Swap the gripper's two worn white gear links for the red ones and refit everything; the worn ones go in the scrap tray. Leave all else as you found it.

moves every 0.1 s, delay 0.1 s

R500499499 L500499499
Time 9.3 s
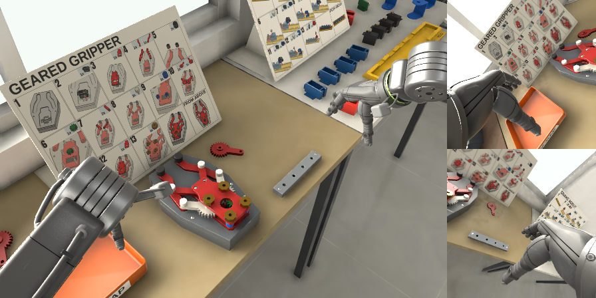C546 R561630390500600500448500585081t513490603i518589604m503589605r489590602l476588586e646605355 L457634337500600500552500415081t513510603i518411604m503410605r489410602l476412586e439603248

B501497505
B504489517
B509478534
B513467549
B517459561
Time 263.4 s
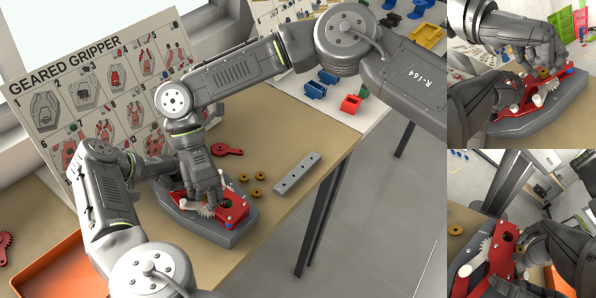C546 R495657366501600500543500410017t515525604i521553605m505556605r492536547l482535543e550585389 L481663374536593495432522430000t527435579i524407602m504467553r492468549l481468546e483615298

R500499498500524500500t499498500i500503500m500503500e521513522
R501500499500545500500m500502500e538517535
R501499500500563501500t499499500i500502500e553520543
R501498500500574501500 Li497507502
R500497500499577502500
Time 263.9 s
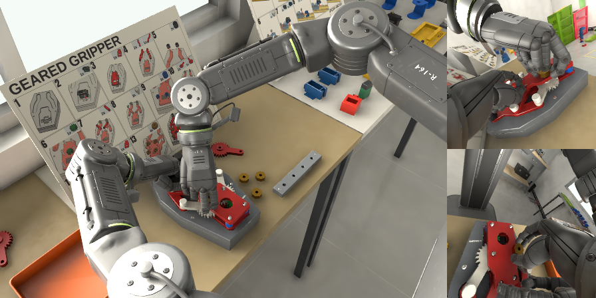C546 R494658366501600502494502400023t514522604i521557605m506558605r492536547l482535543e564590402 L480663373536593495432522430000t527435579i524407602m504467553r492468549l481468546e483615298

R500497499499576502500t500499500r500500501l500499502
R500497497498566502500i499501500r500497503l500499503 Li498506502
R501498497498549502500t499498500r500498505l501498503 Li498506503
R501498497498534502500r500499503l501499504
R501499499499524501500r500500502e486458473
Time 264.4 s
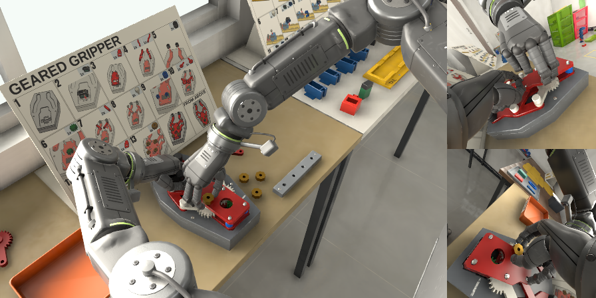C546 R494657366501600501417501444025t513521604i520558605m506558605r492533551l482533546e571572400 L481663373536593495432522430000t527435579i524407602m504467553r492468549l481468546e483615298

R501499500500521500500r500500502l500500502e486466474 Li498507502
R502499500500520499500l500500502e490478481
R502500499500520499500r500500502e496491492
R501500498500520500500
R500501498500531500500r500500501e513538528
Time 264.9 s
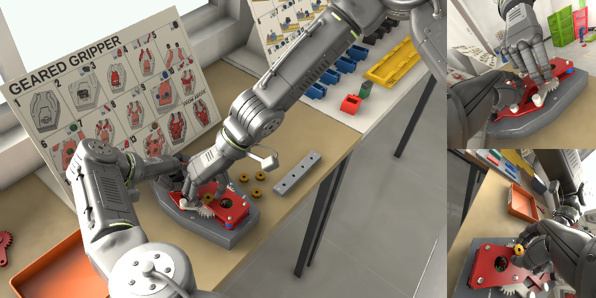C546 R495657365502600500404502473025t513520604i520558605m506558605r492533554l482533549e568564394 L481663373536593495433522430000t527435579i524408602m504467553r492468549l481468546e483615298

R499500499501548501500r500500501e510554532
R499498502501550502500
R498496503501536503500
hold
Li498506502
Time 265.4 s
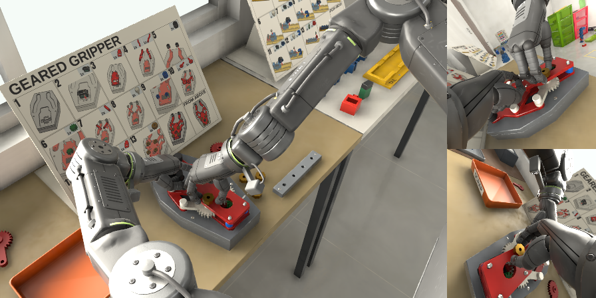C546 R495657366500600500402500522025t513520604i520558605m506558605r492533555l482533550e570578402 L481663374536593495433522430000t527435579i524408602m504467553r492468549l481468546e483615298

hold
hold
R501500499
Rt500503500i500498500m500497500
R501501499t500504500i500496500m500495500
Rt500504500i500496500
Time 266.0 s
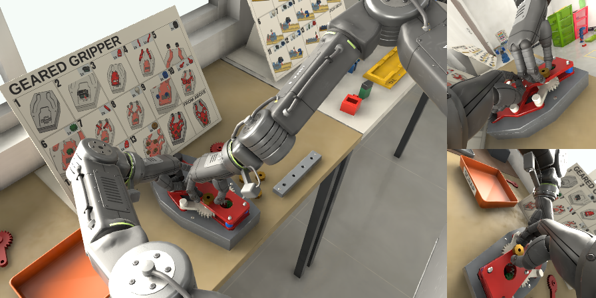C546 R494657366500600500403500524021t513522604i520556605m506556605r492533555l482533550e570578402 L481663374536593495433522430000t527435579i524408602m504467553r492468549l481468546e483615298

R501501500500498499500t500501500i501500500m499500500
R500500500500496499500t500505499i500499500m500498499r500501499
R500500500500493500500t500506499m500498499r500500498l500500498
R500500500500487500500t500504499r500500497
R501500499500473500500t500505499i500498499m500497499e512505507
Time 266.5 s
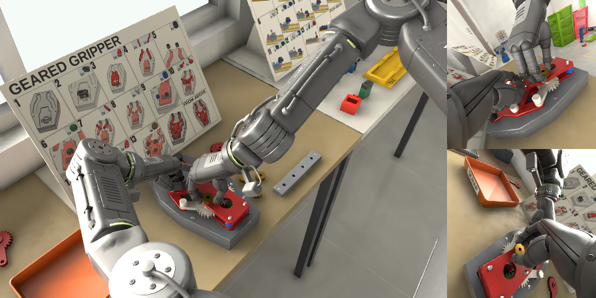C546 R495657366501600500402501517018t513524604i520555605m505555605r492534553l482533548e571578402 L481663374536593495433522430000t527435579i524408602m504467553r492468549l481468546e483615298

R501500499500458499500t500506498m500496499r500500498l500500498
R501500500499450500500t501508498i500497499r500500498e509498503
R499499500499450501500t501508498m500495498r500500498l501501498e510512508
R498499500499452502500t500508498i499496500m499493498r500500498l501501498e511541515
R498498500499452502500t498509497i499496499r500500498e510561517
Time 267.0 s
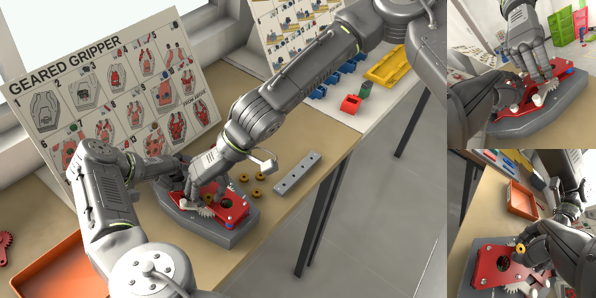C546 R495657366502600501412502452015t517525604i520553605m505553605r492534550l483534545e575581405 L481663373536593495433522430000t527435579i524408602m504467553r492468549l481468546e483615298

R499499501499444501500t495510497l500500498
R500498500498434500500t493511497m501497499r499501498
R500498499498426500500e463539486
R501497497497423500500i499493498l500501499e453521477
R502496496497430500500e449504472
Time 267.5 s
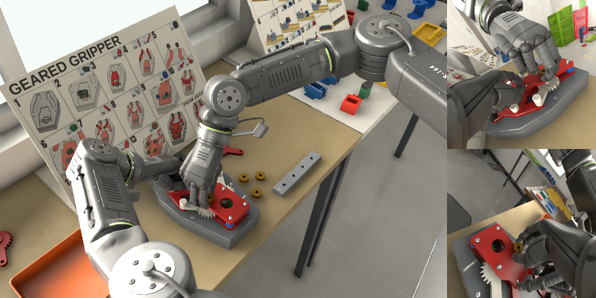C546 R494657366501600502475502403014t512527604i520556605m505551604r491534548l482534543e568601405 L480663374536593495432522430000t527435579i525408602m504467553r492468549l481468546e483615298

R502496496498440500500t501508498i499491498r500501499e451480467
R503495496499452500500e453456462
R502495498500462500500e455443455
R502495501501476500500t502512497i499494499m500501500r500501500e467453462 Li497507502
Rt503512497i500497499
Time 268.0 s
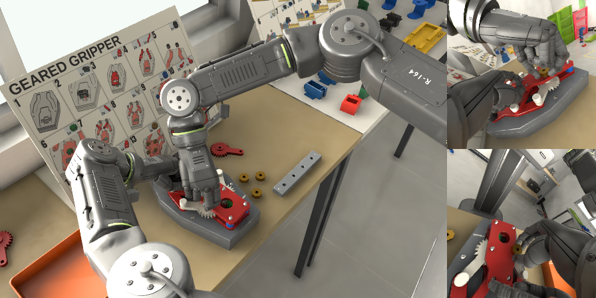C546 R494656365500600499541499409015t511524605i520553605m505551604r492535547l482535543e551586390 L480663374536593495432522430000t527435579i525408602m504467553r492468549l481468546e483615298

Rt502509497i500498499
Rt501506498i500498499
Rt501505499r500500501l500500501
R501499500i499495499
Rt502506499 Li498507502
